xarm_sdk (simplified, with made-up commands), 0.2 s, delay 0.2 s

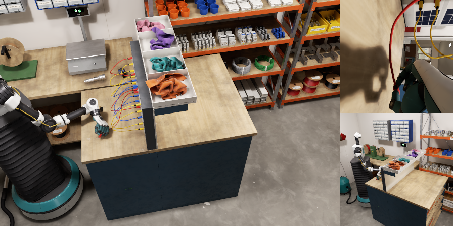R 364 -490 26, -66 -33 -67, 39 -92 7, 1, tips 17 35 107, 19 58 108, 6 43 69, -10 40 61, -21 40 55. Base. Camera -225 -1795 1691, 46 49 -73, 71 -71 -3
arm.set_servo_cartesian([363.9, -490.2, 25.9, 174.4, 47.5, 18.6])
arm.set_gripper_position(9)
arm.move_thumb(16.7, 34.5, 106.9)
arm.move_index(18.6, 57.6, 108.2)
arm.move_middle(6.4, 43.4, 68.6)
arm.move_ring(-9.6, 39.9, 60.9)
arm.move_little(-20.7, 39.6, 55.1)
base.move(0.0, 0.0, 0.0)

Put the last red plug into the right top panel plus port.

arm.set_servo_cartesian([379.6, -507.4, 140.3, 178.3, 50.2, 42.1])
arm.set_gripper_position(2)
arm.move_thumb(18.9, 48.5, 97.8)
arm.move_index(21.4, 44.6, 100.1)
arm.move_middle(6.4, 43.4, 63.6)
arm.move_ring(-9.6, 40.9, 57.0)
arm.move_little(-21.1, 40.8, 52.4)
base.move(0.0, -0.1, 0.0)
